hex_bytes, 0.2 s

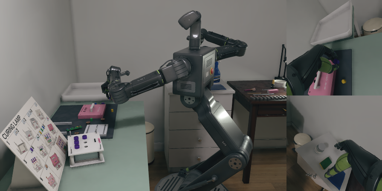R 378 403 2170, -1 100 2, -34 -2 94, 96, tips 15 -12 123, 21 106 124, 4 106 125, -13 107 122, -28 104 102. L -227 576 1732, -1 100 0, 55 0 -84, 14, tips 15 -33 125, 25 -63 126, 6 -61 125, -10 -40 58, -21 -40 53. Base. Camera 661, -1 31 95, 100 2 0

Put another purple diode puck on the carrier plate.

8008008008008008000008008008008008008008008008008008008008008008008018046AF800800800FE9800800800800800800800800800800800800800800800800800800
